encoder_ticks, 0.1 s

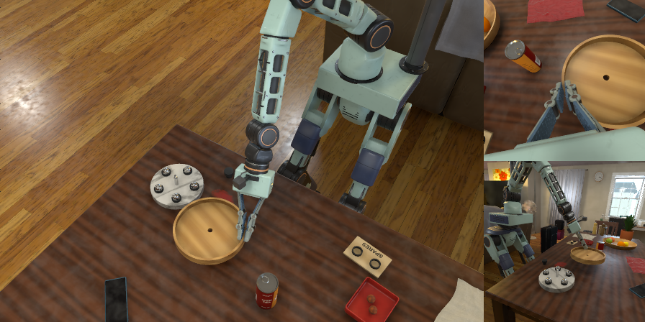R joints 24 49 23 106 17 -2 132, 648 -1 93, 52 17 -84, 32 -95 0, 6. Torso joints 334. Camera 1171 373 1147, -52 -38 -76, -58 81 -1
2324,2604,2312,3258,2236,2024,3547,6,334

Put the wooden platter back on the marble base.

2368,2551,2316,3287,2249,2048,3547,0,334
